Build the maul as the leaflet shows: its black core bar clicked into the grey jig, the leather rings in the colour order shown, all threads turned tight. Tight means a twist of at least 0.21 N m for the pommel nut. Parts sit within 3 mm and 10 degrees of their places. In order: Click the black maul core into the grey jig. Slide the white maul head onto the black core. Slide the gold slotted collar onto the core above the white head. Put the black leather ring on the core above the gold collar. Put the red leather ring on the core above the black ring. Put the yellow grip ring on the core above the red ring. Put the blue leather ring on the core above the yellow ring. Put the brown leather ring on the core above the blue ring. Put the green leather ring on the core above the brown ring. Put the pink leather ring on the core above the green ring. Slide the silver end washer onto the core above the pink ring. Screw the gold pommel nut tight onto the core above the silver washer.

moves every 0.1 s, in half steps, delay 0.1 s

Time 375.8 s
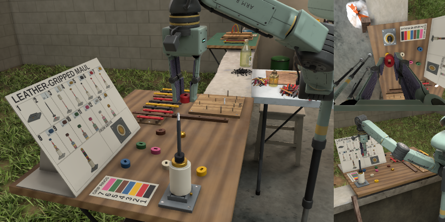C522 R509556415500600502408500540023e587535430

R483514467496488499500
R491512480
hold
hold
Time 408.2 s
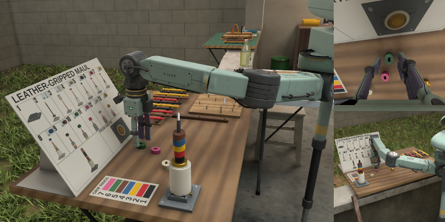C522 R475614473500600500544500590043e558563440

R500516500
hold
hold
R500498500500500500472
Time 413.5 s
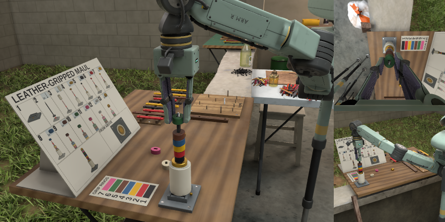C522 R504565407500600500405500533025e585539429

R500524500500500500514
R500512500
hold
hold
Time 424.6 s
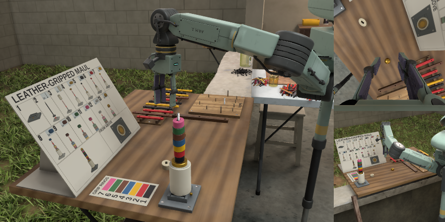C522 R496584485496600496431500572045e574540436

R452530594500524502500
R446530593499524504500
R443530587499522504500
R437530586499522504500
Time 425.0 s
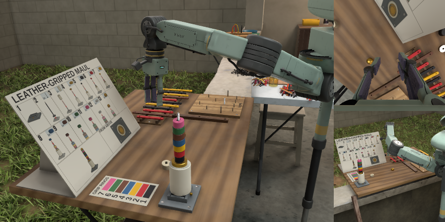C522 R486591505495600496444501583045e559543449

R434530581499522504500
R431530583499522504500
R429530583499522504500
R432530581499522504500
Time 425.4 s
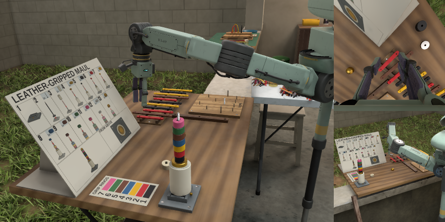C522 R472598523493600496459501591045e547549466

R432530581499522504500
R434528579499522504500
R437528574499522506500
R449520557499516506500
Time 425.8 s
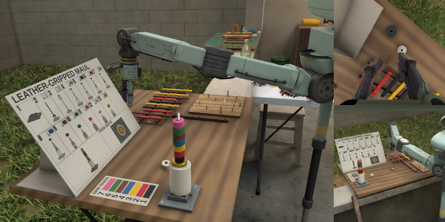C522 R458604540491600497474501597045e539556491

R464514541499512504500
R481506517
hold
hold
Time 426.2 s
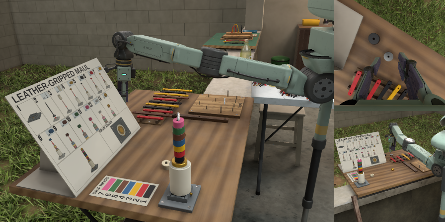C522 R452607548490599497481501598045e538560509

hold
hold
R500512498
R501524496
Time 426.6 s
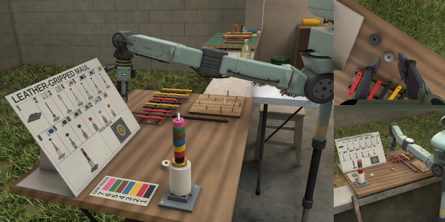C522 R451607547489599497481501598045e538560509

R501536494
R501540496
R501536496
R502528498
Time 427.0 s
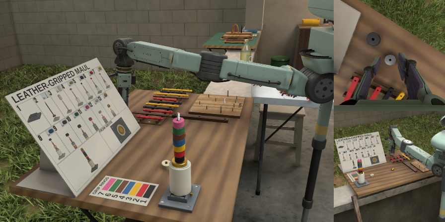C522 R452614546489599497481501598045e537563504

R500514500
hold
hold
R500502500500500500480
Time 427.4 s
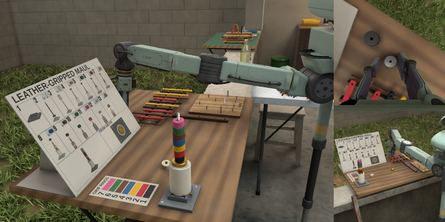C522 R452617546489599497481501598045e536564503

hold
hold
hold
hold
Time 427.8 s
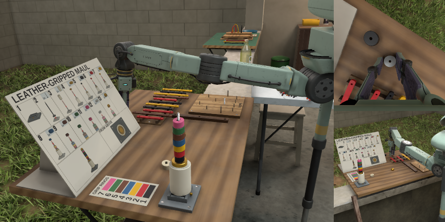C522 R452617547489599498481500598030e536564503

hold
hold
R500502500500500500494
hold
hold
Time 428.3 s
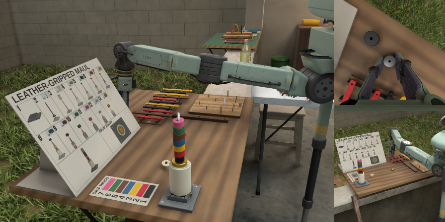C522 R452617546489599498481500598029e536564503

hold
hold
R500482500
R500460498
R503428496
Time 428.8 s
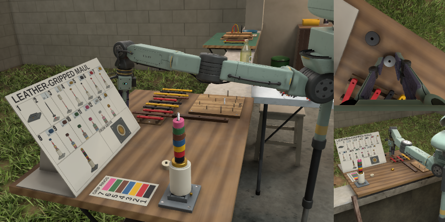C522 R452614546489599498481500598029e537564503

R504408488500498500500
R510400473500494500500
R516404458500490500500
R523416437500486500500
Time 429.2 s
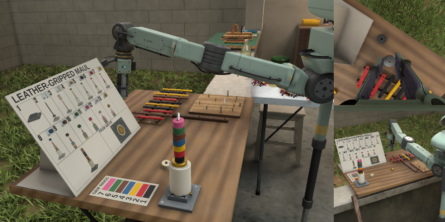C522 R453596542489599497478500598029e539556505

R529432423500484500500
R533450414500482498500
R536462404500478498500
R537472402500478498500
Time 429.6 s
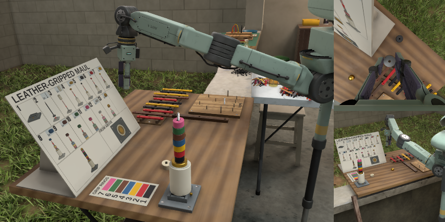C522 R459582526489599496466500594029e542546489

R537474400500478498500
R537476402500478498500
R537476400500478498500
R537478400500480498500
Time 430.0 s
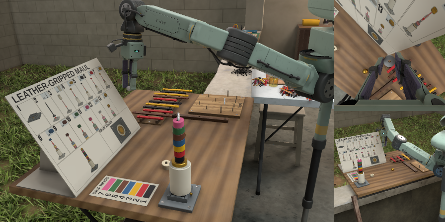C522 R467576505489599494451500587029e549541469

R537476398500478498500
R539476401500478498500
R539474401500478500500
R537474400498478500500
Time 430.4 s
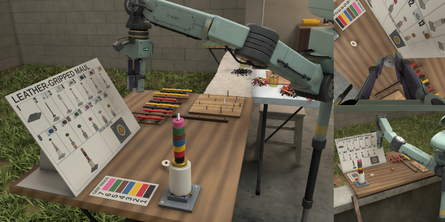C522 R476571483491599493438500578029e559537454

R537476402500480498500
R537476400500478498500e543494458
R537474400500478500500e542496460
R537476402498478500500
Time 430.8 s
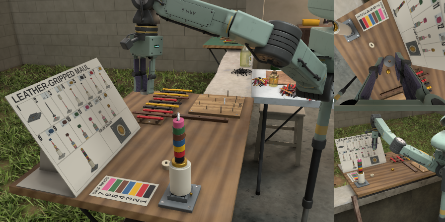C522 R483566462492599492426500568029e569535444

R537474400498478500500
R537474402500480498500
R538476403500480498500
R537478402498478500500
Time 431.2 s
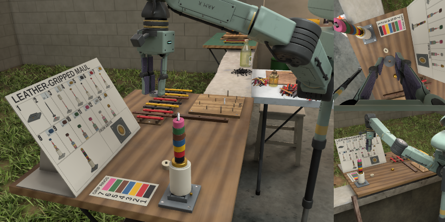C522 R492560441494599491417500555029e578533437

R536478404498478500500
R533484412500480500500
R530490418500482500500
R529494423498484500500
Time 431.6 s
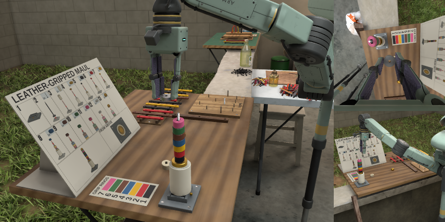C522 R499556421495599490409500542029e584532434

R526498433498486500500
R520506448498488500500
R513512464500492500500
R507510481
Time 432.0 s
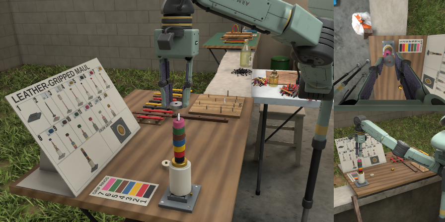C522 R504557408496599489406500533029e587533432

hold
hold
hold
hold
R500504500
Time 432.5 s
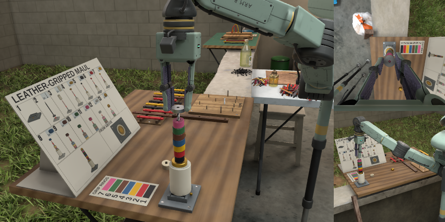C522 R505558407496599489405500532029e588533431

R500508500
R500510500
R500510500
R500510502
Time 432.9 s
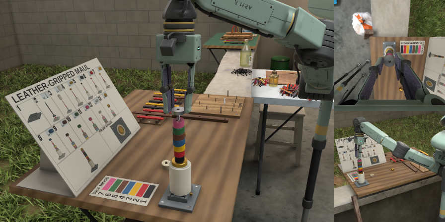C522 R505559407496599489405500532029e588534430

R500510500
R500510500
R500510500
R500510500
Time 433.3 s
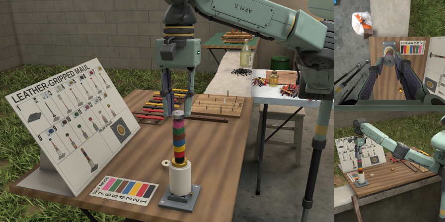C522 R505561407496599489405500532029e589535429

R500510500
hold
hold
hold
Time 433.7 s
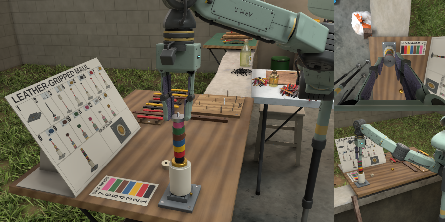C522 R505563407496599489405500532029e590535428

R500500500500500500514
hold
hold
hold
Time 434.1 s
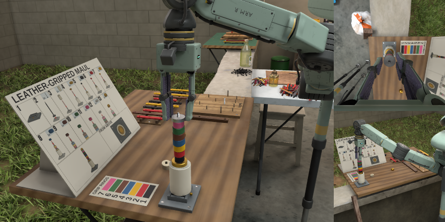C522 R505563407496599489405500532039e590535428

hold
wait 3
R506498517500500500503
R513498538500500500506
R519500563e526502488
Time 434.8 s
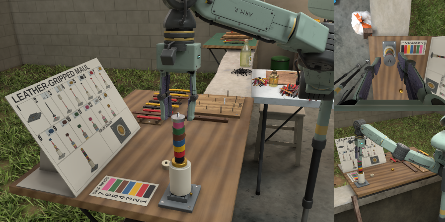C522 R505563408496599489405500532044e590535428

R522506582e525512481
R519522592502500498500e516514484
R511538593
R503550589505498497500
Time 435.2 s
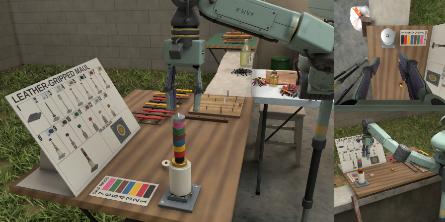C522 R509565424496599489405500532049e596536425

R499556591507500497500
R499558587506500499500
R499558589506500499497
R499558589506500499500
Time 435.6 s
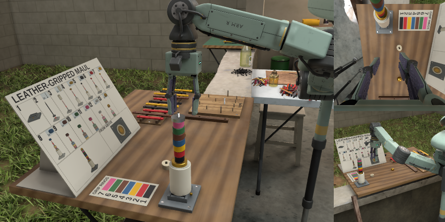C522 R509576443497600491405500532049e595539424

R499556589506500499500
R499556587506500499500
R497558589504500499500
R497558589504500499500
